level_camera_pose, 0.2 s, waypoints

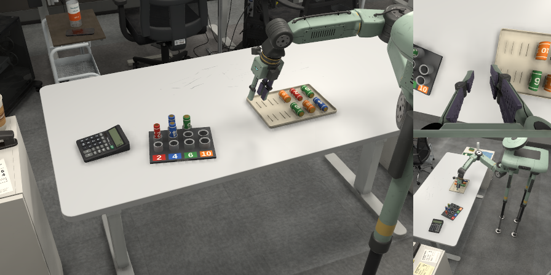R 161 838 1340, -20 96 18, 87 9 49, 33. Base. Camera 956, -1 61 80, 100 1 0
R540710585480596518587509549033 B500500500

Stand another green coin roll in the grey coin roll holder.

R550711590489599505589507545033
